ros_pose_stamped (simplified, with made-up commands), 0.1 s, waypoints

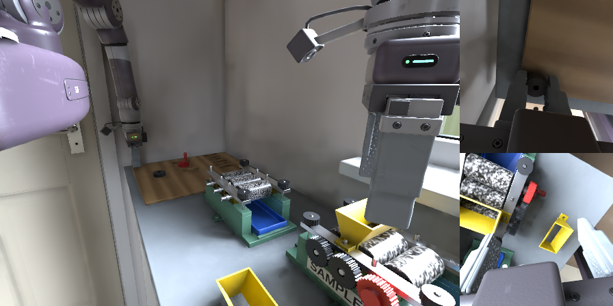R 401 -302 212, 0 0 -100, -81 -58 0, 94. L 248 473 23, -1 0 -100, 1 -100 0, 23. Base. Camera 177 -414 304, 45 85 -28, 88 -47 0
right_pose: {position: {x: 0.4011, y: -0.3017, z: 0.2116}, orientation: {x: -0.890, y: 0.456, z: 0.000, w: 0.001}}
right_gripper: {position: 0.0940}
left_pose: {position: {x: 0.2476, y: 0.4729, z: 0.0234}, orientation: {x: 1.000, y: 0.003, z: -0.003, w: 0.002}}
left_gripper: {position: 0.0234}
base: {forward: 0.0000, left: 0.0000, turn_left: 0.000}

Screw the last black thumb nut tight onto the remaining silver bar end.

right_pose: {position: {x: 0.4011, y: -0.3023, z: 0.2115}, orientation: {x: -0.891, y: 0.453, z: 0.002, w: 0.001}}
left_pose: {position: {x: 0.2476, y: 0.4729, z: 0.0254}, orientation: {x: 1.000, y: 0.003, z: -0.001, w: 0.002}}
left_gripper: {position: 0.0137}
base: {forward: -0.0002, left: 0.0000, turn_left: 0.000}
